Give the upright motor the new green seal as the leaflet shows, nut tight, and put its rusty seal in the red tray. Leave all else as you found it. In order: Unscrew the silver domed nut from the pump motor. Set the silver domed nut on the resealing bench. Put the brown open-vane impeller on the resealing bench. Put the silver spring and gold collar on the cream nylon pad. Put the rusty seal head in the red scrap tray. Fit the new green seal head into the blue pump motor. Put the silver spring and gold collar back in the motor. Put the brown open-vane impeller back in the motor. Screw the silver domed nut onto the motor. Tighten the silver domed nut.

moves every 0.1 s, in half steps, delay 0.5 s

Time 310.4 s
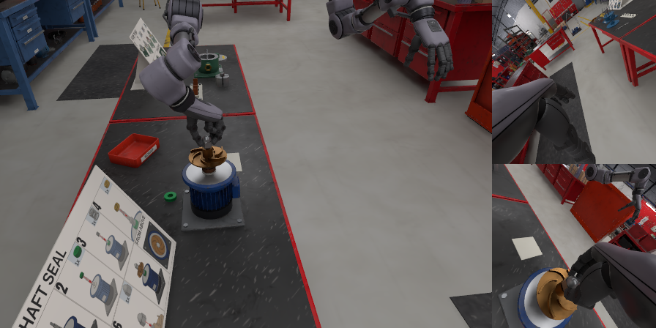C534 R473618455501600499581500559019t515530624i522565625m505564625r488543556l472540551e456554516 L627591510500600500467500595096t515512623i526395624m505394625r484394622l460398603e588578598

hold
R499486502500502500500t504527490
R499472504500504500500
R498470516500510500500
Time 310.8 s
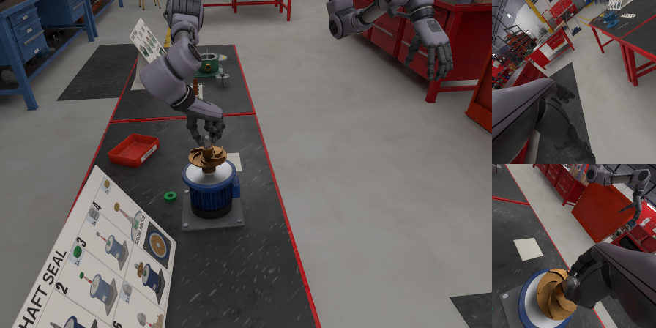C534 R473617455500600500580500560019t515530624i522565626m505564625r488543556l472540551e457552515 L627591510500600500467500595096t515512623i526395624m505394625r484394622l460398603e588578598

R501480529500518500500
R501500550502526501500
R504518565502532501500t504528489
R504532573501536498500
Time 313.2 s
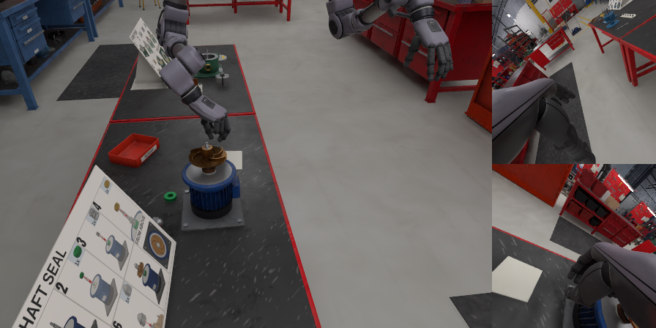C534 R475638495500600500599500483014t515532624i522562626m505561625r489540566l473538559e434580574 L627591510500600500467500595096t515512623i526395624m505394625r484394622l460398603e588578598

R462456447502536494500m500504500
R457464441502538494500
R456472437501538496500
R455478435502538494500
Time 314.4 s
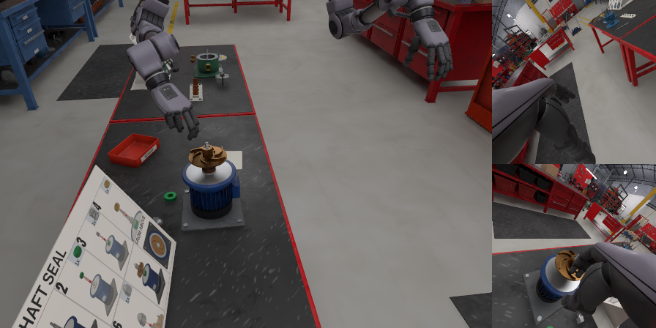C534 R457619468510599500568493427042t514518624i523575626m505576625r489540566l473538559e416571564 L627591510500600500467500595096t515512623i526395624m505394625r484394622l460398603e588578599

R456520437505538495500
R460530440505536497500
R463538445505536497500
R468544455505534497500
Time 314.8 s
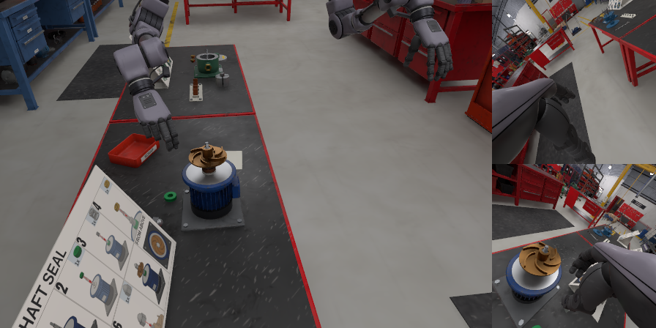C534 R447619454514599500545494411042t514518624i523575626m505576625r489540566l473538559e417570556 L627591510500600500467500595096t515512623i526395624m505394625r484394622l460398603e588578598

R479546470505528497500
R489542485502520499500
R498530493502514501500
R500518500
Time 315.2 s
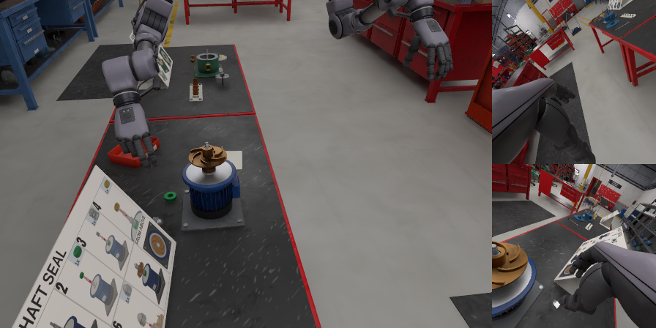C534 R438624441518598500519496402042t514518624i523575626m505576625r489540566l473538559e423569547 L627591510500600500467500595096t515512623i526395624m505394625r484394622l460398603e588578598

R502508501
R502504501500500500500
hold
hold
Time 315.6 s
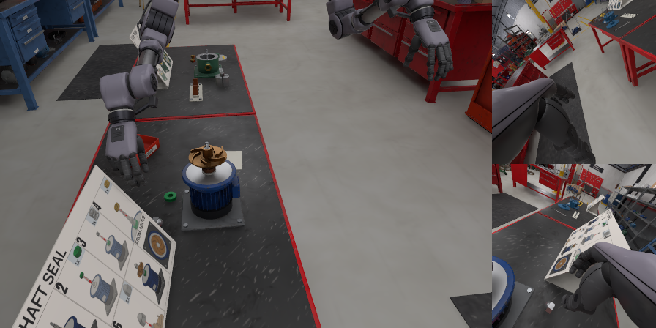C534 R434632435521598500501499400042t514518624i523575626m505576625r489540566l473538559e430567538 L627591510500600500467500595096t515512623i526395624m505394625r484394622l460398603e588578598

R499504502 L500506500
R499518502e499518502 L500518500e500518500
R500534500e500536500 L500534500e500536500
R500548500e502546499 L499548502e500546500
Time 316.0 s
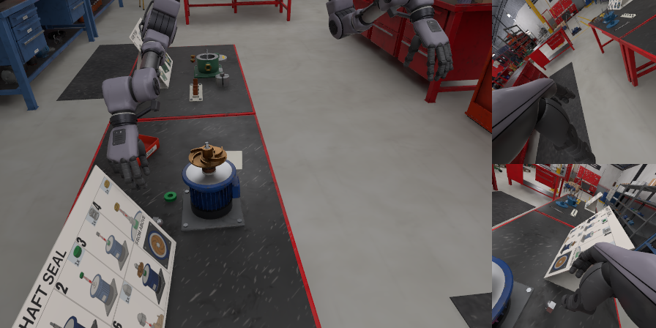C534 R434634435521598500499500400042t514518624i523575626m505576625r489540566l473538559e432568538 L627591510500600500467500595096t515512623i526395624m505394625r484394622l460398603e588578598

R500552500e505544497 L500552500e497546503
R500552500e505544497 L500552500e497544503
R500546500e502544501 L500546500e500544500
R500542500e500544500 L500542500e500544500
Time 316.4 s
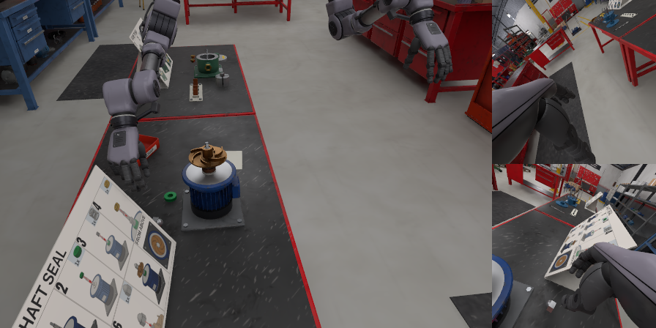C534 R434637435521598500499500400042t514518624i523575626m505576625r489540566l473538559e432569538 L627593510500600500467500595096t515512623i526395624m505394625r484394622l460398603e588579599

R500540500e499544502 L500540500e500542500
R500540500e500542500 L500542500e500542500
R500540500e500542500 L500540500e501542498
R500530500e495542503 L500530500e503540497
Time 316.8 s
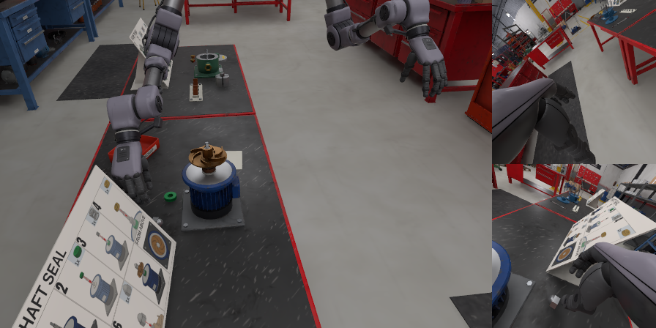C534 R434647435521598500499500400042t514518624i523575626m505576625r489540566l473538559e433578537 L627604510500600500467500595096t515512623i526395624m505394625r484394622l460398603e588589599

R500516500e495528505 L500514500e503526495
hold
hold
hold
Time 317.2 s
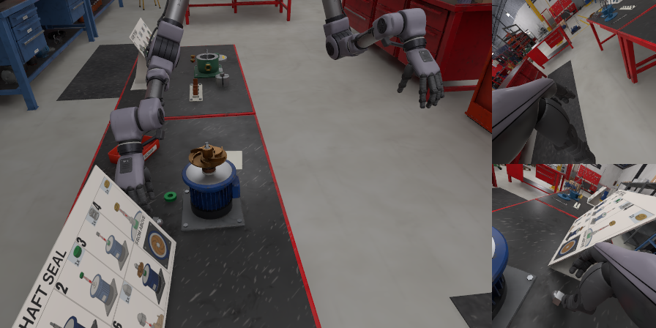C534 R434656435521598500499500400042t514518624i523575626m505576625r489540566l473538559e433587537 L627613510500600500467500595096t515512623i526395624m505394625r484394622l460398603e588598599

hold
R501510502501502498500
R505522503501504496500
R511536507500506494500
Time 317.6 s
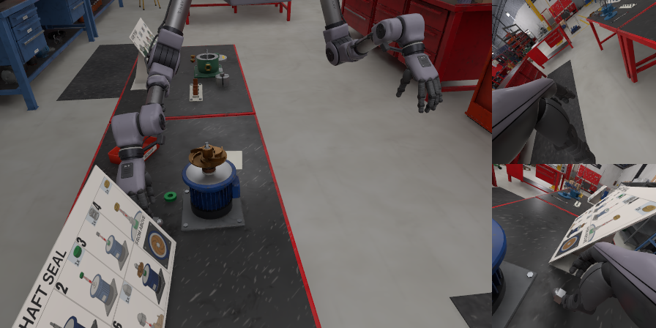C534 R434659435521598500499500400042t514518624i523575626m505576625r489540566l473538559e432593538 L627615510500600500467500595096t515512623i526395624m505394625r484394622l460398603e589603598

R511542507500506492500
R507544506
R502540501
R502532501
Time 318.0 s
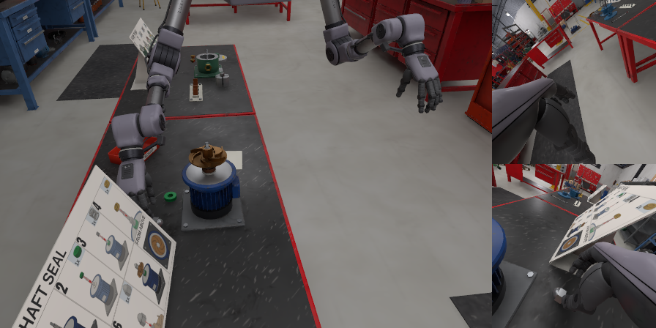C534 R434660435522598500498500400042t514518624i523575626m505576625r489540566l473538559e432593538 L627616510500600500467500595096t515512623i526395624m505394625r484394622l460398603e588603599

R500522500
R498512499
hold
R500502500498500499500
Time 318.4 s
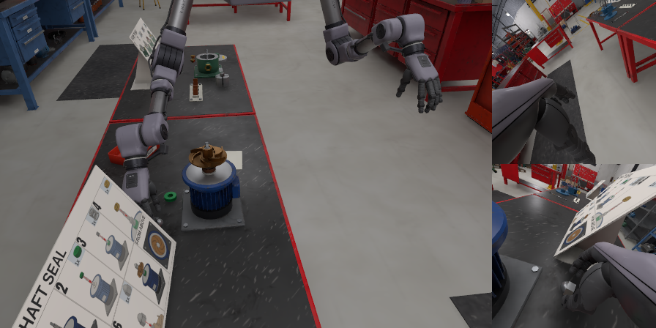C534 R436669436526597499495501400042t514518624i523575626m505576625r489540566l473538559e435593536 L627616511500600500467500595096t515512623i526395624m505394625r484394622l460398603e588603599

hold
hold
hold
Rt501503500i500498500m500498500
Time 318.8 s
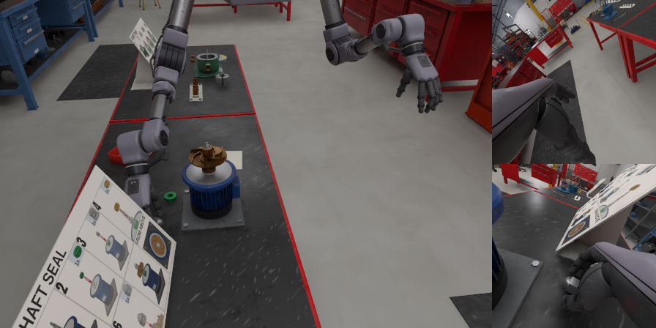C534 R436673436526597499495500400042t514518624i523575626m505576625r489540566l473538559e438591533 L627616510500600500467500595096t515512623i526395624m505394625r484394622l460398603e588603599

Rt501507500i499494500m500495500
Rt500510500i499491500m500491500
Rt500511500i499490500m500490500
Rt500504500i499494500m500495500
Rt500503499i500498499m500498499
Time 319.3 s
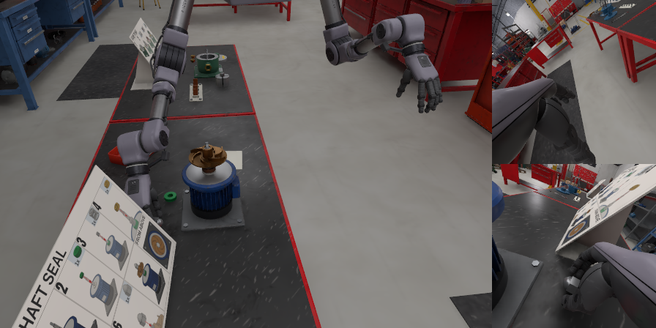C534 R436673436526597498495500400042t514518624i523575626m505576625r489540566l473538559e438591533 L627616510500600500467500595096t515512623i526395624m505394625r484394622l460398603e588603599

Rt501512496i500495498m500495497r500500498l500500498
Rt502520494i499492497m500492496r500500497
R500498500t502521493i499490497m500490496l500500497
R500486500i499490497r500500497
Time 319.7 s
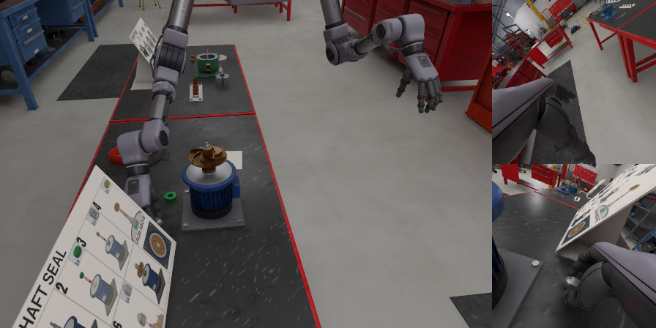C534 R436673436526597498495500400027t515526625i522567626m505568626r489540566l473538559e438591533 L627616510500600500467500595096t515512623i526395624m505394625r484394622l460398603e588603599

R499476502m500490497r500500497l500500498
R492472516500498500500m500490497l500500498
R483472535r500500497l500500498
R470478560500496500500
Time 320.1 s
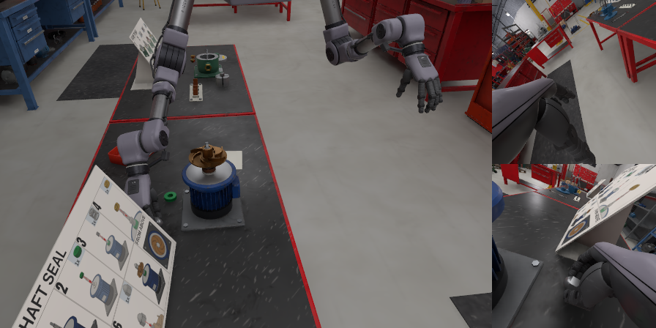C534 R436673436526597499495500400024t515527624i522566625m505567625r489540565l473538558e438591533 L627616511500600500467500595096t515512623i526395624m505394625r484394622l460398603e588603599

R463482579500494500500r500501497l500501498
R457488592501492498500
R457494594501492498500
R456502596501494498500t501517495m500489496r500501499l500501498
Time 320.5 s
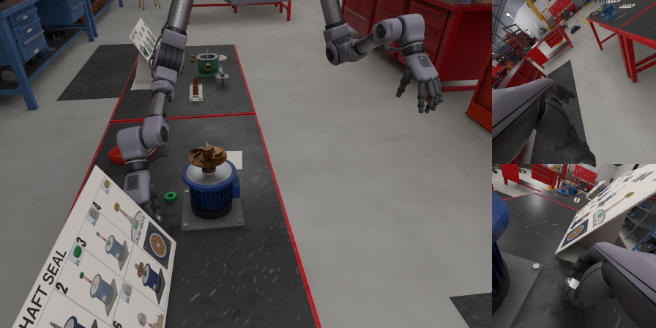C534 R436670437526597499495500400020t515530623i522564625m505567625r489540561l473538556e435593537 L627616510500600500467500595096t515512623i526395624m505394625r484394622l460398603e589603599

R457508592501494498500
R462512583501494498500
R468516568500494500500m500490496r500501499l500501499
R477524550
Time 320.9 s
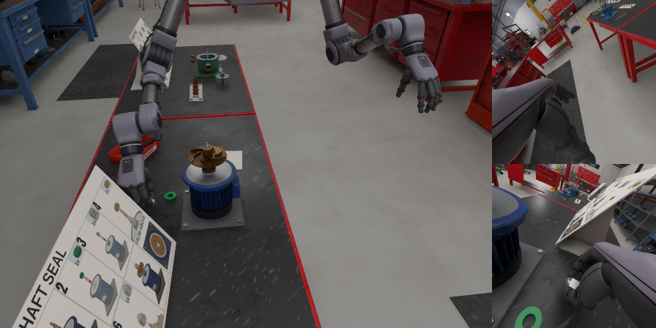C534 R429665452525597499499500400020t515530623i522564625m505566625r488541558l473538553e420596555 L627616511500600500467500595096t515512623i526395624m505394625r484394622l460398603e589603599

R486528531
R494524515501498498500
R499518504
R500510500
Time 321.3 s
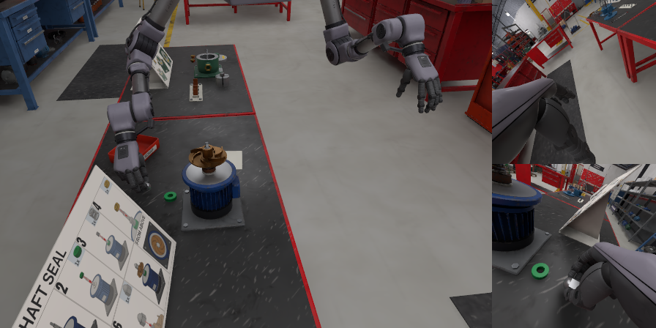C534 R420666472526597501504500400020t515530624i522563625m505566625r488542557l472539551e404590571 L627616511500600500467500595096t515512623i526395624m505394625r484394622l460398603e589603599

R500506500502500501500
hold
hold
hold
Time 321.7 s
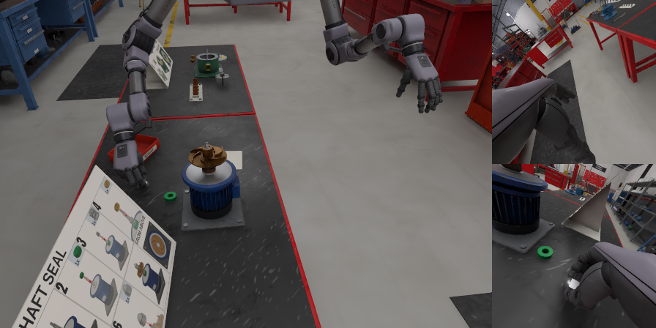C534 R417671479526597501506500400020t515530624i522563625m505566625r488543556l472540551e402588576 L627616511500600500467500595096t515512623i526395624m505394625r484394622l460398603e589603599

R500500500
hold
hold
hold
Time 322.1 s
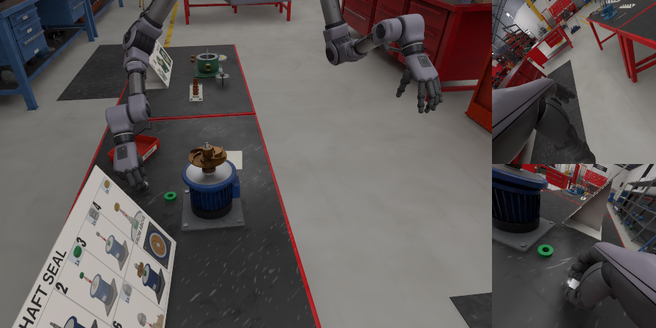C534 R417672479526597502506500400020t515530624i522563624m505566625r488543556l472540551e402589575 L627616510500600500467500595096t515512623i526395624m505394625r484394622l460398603e588603599

R500500500
hold
hold
hold
